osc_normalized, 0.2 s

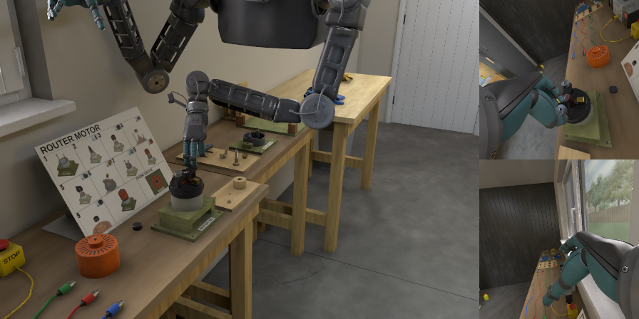R 475 -318 1425, 56 55 -62, 83 -40 39, 96, tips 15 -12 123, 21 106 124, 4 106 125, -13 107 122. L 348 -86 1026, 1 -1 -100, -87 -49 0, 26, tips 15 -27 124, 24 -67 125, 6 -67 125, -10 -40 66. Base. Camera 1327 596 1548, -81 -43 -40, -47 88 -1

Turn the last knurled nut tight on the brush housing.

[0.000, 0.000, 0.000, 0.000, 0.000, 0.000, -1.00, 0.000, 0.000, 0.000, 0.000, 0.000, 0.000, 0.000, 0.000, 0.000, 0.000, 0.000, 0.000, 0.001, -0.003, 0.001, 0.000, 0.005, 0.004, 0.47, 0.000, 0.000, 0.000, 0.000, 0.000, 0.000, 0.000, 0.000, 0.000, 0.000, 0.000, 0.000, 0.000, 0.000, 0.000]
